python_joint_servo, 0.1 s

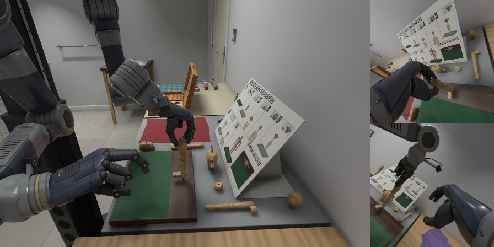R joints 84 -15 -18 101 82 -101 -94, 365 -245 208, 62 44 -64, 52 38 76, 50, tips 15 15 125, 24 79 126, 6 79 125, -10 40 66, -21 39 60. L joints -49 29 -6 80 -38 -112 87, 416 -38 177, 1 3 -100, -68 -73 -3, 17, tips 15 -31 124, 23 -65 125, 6 -60 124, -10 -43 56, -22 -42 51. Torso joints 717. Base. Camera 541 -524 491, -20 87 -46, 98 21 -3
right.servo_j([1.461, -0.262, -0.314, 1.764, 1.424, -1.771, -1.644])
right.gripper.move(0.050)
right.move_thumb(0.015, 0.015, 0.125)
right.move_index(0.024, 0.079, 0.126)
right.move_middle(0.006, 0.079, 0.125)
right.move_ring(-0.010, 0.040, 0.066)
right.move_little(-0.021, 0.039, 0.060)
left.servo_j([-0.861, 0.511, -0.101, 1.390, -0.669, -1.963, 1.517])
left.gripper.move(0.017)
left.move_thumb(0.015, -0.031, 0.124)
left.move_index(0.023, -0.065, 0.125)
left.move_middle(0.006, -0.060, 0.124)
left.move_ring(-0.010, -0.043, 0.056)
left.move_little(-0.022, -0.042, 0.051)
torso.move(0.717)
base.move(0.000, 0.000, 0.000)

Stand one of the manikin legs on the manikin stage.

right.servo_j([1.460, -0.261, -0.315, 1.763, 1.424, -1.770, -1.644])
right.move_thumb(0.015, 0.014, 0.125)
right.move_middle(0.006, 0.080, 0.125)
right.move_ring(-0.010, 0.040, 0.067)
right.move_little(-0.021, 0.039, 0.059)
left.servo_j([-0.861, 0.507, -0.100, 1.382, -0.667, -1.954, 1.523])
left.gripper.move(0.001)
left.move_thumb(0.016, -0.039, 0.122)
left.move_index(0.022, -0.057, 0.123)
left.move_middle(0.006, -0.059, 0.124)
left.move_little(-0.021, -0.042, 0.051)
